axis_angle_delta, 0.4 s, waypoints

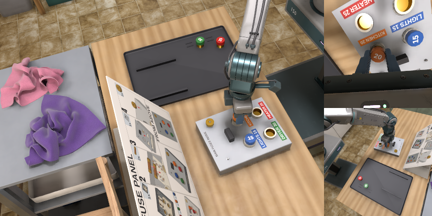R 586 289 73, 0 0 -100, 33 94 0, 31. Camera 906 787 999, -10 -55 -83, -93 34 -11

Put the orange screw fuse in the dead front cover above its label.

position: 0.0 0.0 -0.2; rotation: 0.00 0.00 -1.00 56.0; gripper: 0.0
